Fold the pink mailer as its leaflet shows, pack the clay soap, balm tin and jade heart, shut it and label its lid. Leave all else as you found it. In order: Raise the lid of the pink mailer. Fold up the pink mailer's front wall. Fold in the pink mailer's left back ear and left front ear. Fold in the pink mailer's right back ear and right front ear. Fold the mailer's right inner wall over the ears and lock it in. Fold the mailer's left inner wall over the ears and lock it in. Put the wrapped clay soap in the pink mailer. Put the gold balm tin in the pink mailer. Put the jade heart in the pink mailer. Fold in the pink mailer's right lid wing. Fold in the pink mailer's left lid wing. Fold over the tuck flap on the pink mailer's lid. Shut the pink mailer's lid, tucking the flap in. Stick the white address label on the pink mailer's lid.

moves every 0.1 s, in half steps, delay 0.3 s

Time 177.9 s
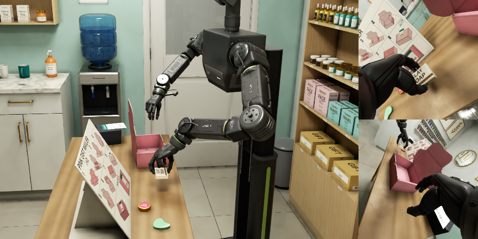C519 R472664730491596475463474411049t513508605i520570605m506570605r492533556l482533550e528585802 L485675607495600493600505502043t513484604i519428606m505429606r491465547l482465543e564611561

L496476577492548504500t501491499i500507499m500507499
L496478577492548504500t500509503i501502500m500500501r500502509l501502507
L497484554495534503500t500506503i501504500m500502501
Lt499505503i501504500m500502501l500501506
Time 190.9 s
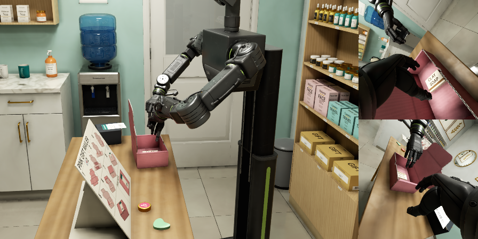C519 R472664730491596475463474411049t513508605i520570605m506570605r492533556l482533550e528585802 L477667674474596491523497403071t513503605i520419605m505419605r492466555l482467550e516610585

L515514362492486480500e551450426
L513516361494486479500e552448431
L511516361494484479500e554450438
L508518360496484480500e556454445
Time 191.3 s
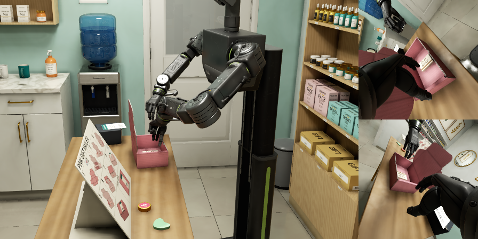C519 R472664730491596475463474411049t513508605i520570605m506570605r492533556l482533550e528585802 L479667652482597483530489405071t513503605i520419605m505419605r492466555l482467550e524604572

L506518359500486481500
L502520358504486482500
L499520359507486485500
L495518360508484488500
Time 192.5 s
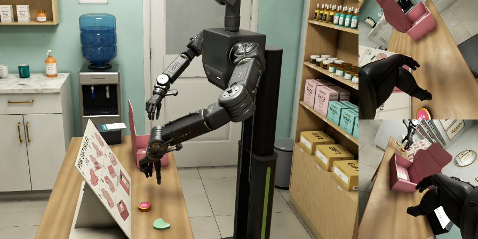C519 R472664730491596475463474411049t513508605i520570605m506570605r492533556l482533550e528585802 L477677584506600494551492414071t513503605i520419605m505419605r492466555l482467550e547594556

L489506450
hold
hold
hold
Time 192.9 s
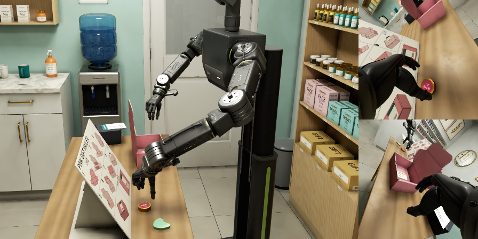C519 R472664730491597476463474411049t513508605i520570605m506570605r492533556l482533550e528585802 L472679567500600500557500418071t513503605i520419605m505419605r492466555l482467550e546598558

L502498501500500500500
hold
hold
L503526497t500495500i500505500m500505500
L506550494
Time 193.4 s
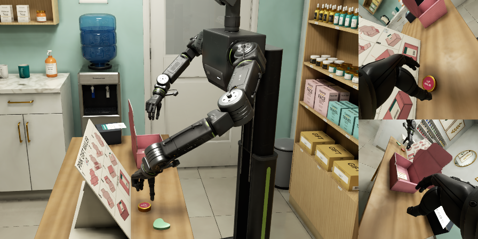C519 R472664730491596475463474411049t513508605i520570605m506570605r492533556l482533550e528585802 L472679567500600500557500418071t513503605i520419605m505419605r492466555l482467550e546598558

L506564496m500505500
L505558497t499496500i500505500m500505500
L502544501t499495500i500505500m500505500
L504530499i500505500m500505500
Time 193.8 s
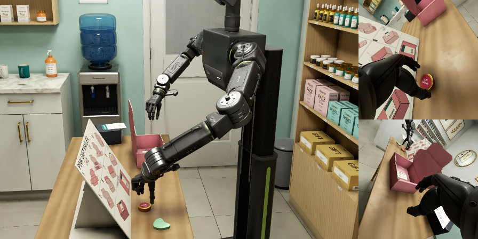C519 R472664730491596475463474411049t513508605i520570605m506570605r492533556l482533550e528585802 L473685566500600500557500418062t513498605i520424605m505424605r492466555l482467550e544602560

L502516501t500496500i500505500m500505500
Lt500496500i500505500m500505500
Lt500496500i500505500m500505500
Lt500496500i500505500m500505500
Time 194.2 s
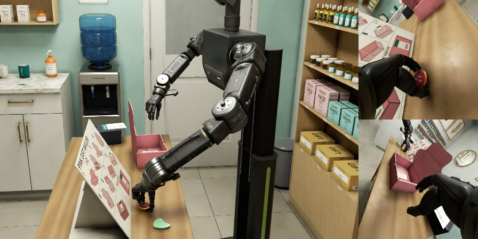C519 R472664730491596475463474411049t513508605i520570605m506570605r492533556l482533550e528585802 L473691566500600500557500418051t512493605i520430605m505430605r492466555l482467550e542606563

Lt500496500i500505500m500505500
Lt500501500i500505500m500499500
Li500505500m500499500
Lt500496500i500502500m500503500
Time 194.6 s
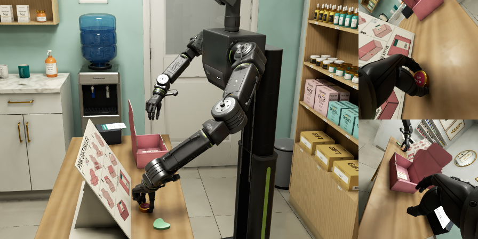C519 R472664730491596475463474411049t513508605i520570605m506570605r492533556l482533550e528585802 L473691566500600500557500418043t512491605i520436605m505434605r492466555l482467550e542606563

Lt501486499i499504499m500507499r500500498l500500498
Lt502479497i499507498m500510497l501500498
Lt502478496i499509498m500509497r500500497
Lt501478496i499510498m500511497l501500498
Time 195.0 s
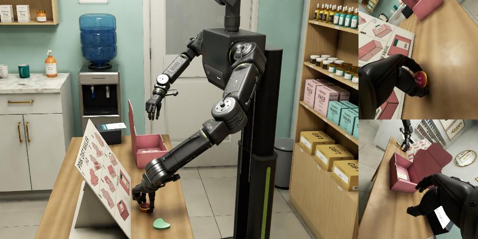C519 R472664730491596475463474411049t513508605i520570605m506570605r492533556l482533550e528585802 L473691566500600500557500418041t512490605i520438605m505435606r492466554l482467549e542606563

Lt501479496i499510498r500500498
Lr500500498l500500498
Lr500500498l500500498
hold
Lr499500498l500500498
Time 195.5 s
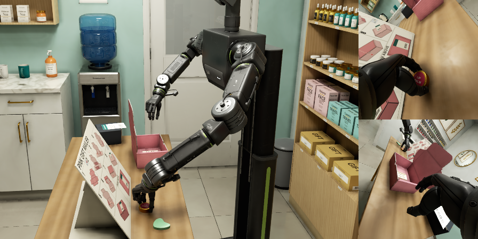C519 R472664730491596475463474411049t513508605i520570605m506570605r492533556l482533550e528585802 L473691566500600500557500418040t513489605i520438605m505435605r492466551l482467546e542606563

hold
L501498503
Lr500499498l500499499
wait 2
L502476501
L503456505500498500500
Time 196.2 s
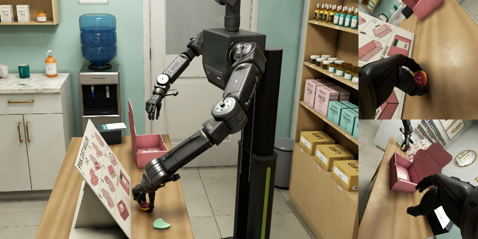C519 R472664730491596475463474411049t513508605i520570605m506570605r492533556l482533550e528585802 L473691566500600500557500418040t513489605i520438605m505435605r492466548l482466544e542606563

L505440525499494502500
L511438550501488504500e543450464
L517444583502482507500
L522452608503478509500
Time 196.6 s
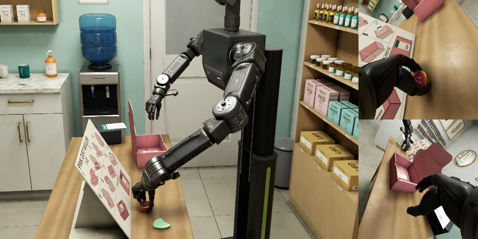C519 R472664730491596475463474411049t513508605i520570605m506570605r492533556l482533550e528585802 L473688567500600500558500418040t513489605i520438605m505435605r492465548l482466543e545602560

L524458626505474510500
L525462632505474510500
L523462629505474510500
L524464628508476509500
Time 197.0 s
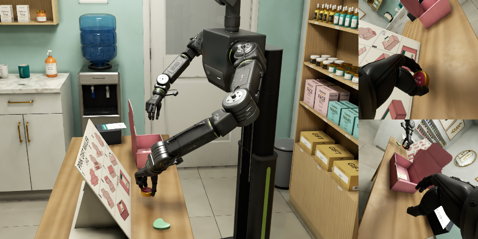C519 R472664730491596475463474411049t513508605i520570605m506570605r492533556l482533550e528585802 L475679580497600499566502425040t513489605i520438605m505435605r492465548l482466543e552594555

L524464628508476509500
L523464629507474511500
L519464630505472512500
L512466630504470514500
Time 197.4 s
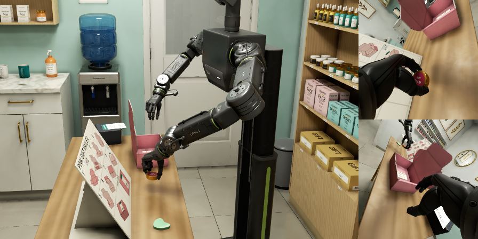C519 R472664730491596475463474411049t513508605i520570605m506570605r492533556l482533550e528585802 L478674600492600500576506435040t513489605i520438605m505435605r492465548l482466543e554592554

L504470632504470514500
L497476632504470514500
L490482634503470511500
L486488634503472511500
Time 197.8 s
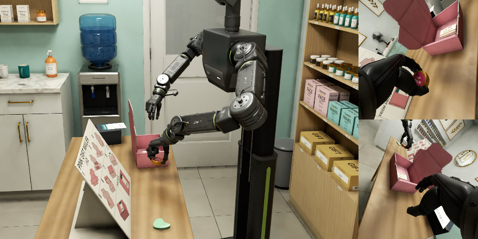C519 R472664730491596475463474411049t513508605i520570605m506570605r492533556l482533550e528585802 L481668622487599500584512447040t513489605i520438605m506435605r492465548l482466543e555606559

L483492635503472511500
L482496635503474511500e447594624
L480496634503474509500e448582635
L479496636503474509500e450570641
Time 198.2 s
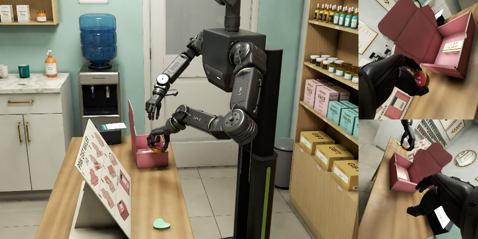C519 R472664730491597476463474411049t513508605i520570605m506570605r492533556l482533550e528585802 L479666644480598499591518461040t513489605i520438605m506435605r492465548l482466543e549624574

L479498636501474509500e451556646
L479498636501474511500e450540648
L476504631502474507500
L474512626503476503500e475522654
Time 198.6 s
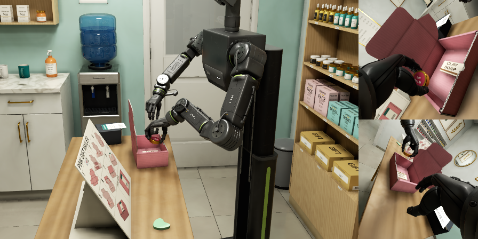C519 R472664730491596475463474411049t513508605i520570605m506570605r492533556l482533550e528585802 L475665666476597498594523476040t513489605i520438605m506435605r492465548l482466543e540636596

L469538597503482490500e488514628
L466568558505490477500e483500585
L469594524507496465500e461484536
L478610503509500461500e444470505
